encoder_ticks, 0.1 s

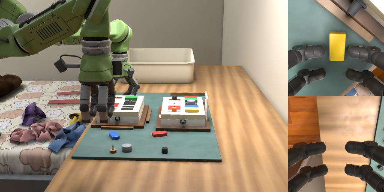R joints 25 -6 58 62 118 150 6, 472 -376 149, 0 0 -100, 4 100 0, 24, tips 18 -20 130, 18 20 130, -18 20 131, -18 -20 131. L joints 5 -25 67 49 36 -111 63, 454 233 20, 0 0 -100, -84 -54 0, 28, tips 19 22 131, 18 -22 131, -18 -22 131, -18 22 131. Torso joints 771. Base. Camera 610 -1187 430, -5 96 -27, 100 4 -2
2327,1974,2705,2756,3393,3755,2113,24,18,-20,130,18,20,130,-18,20,131,-18,-20,131,2110,1764,2810,2603,2457,789,2770,28,19,22,131,18,-22,131,-18,-22,131,-18,22,131,771,0,0,2048

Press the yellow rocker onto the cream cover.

2327,1974,2705,2756,3393,3755,2112,24,18,-20,130,18,20,130,-18,20,131,-18,-20,131,2110,1769,2796,2600,2448,806,2766,28,19,22,131,18,-22,131,-18,-22,131,-18,22,131,771,0,0,2048
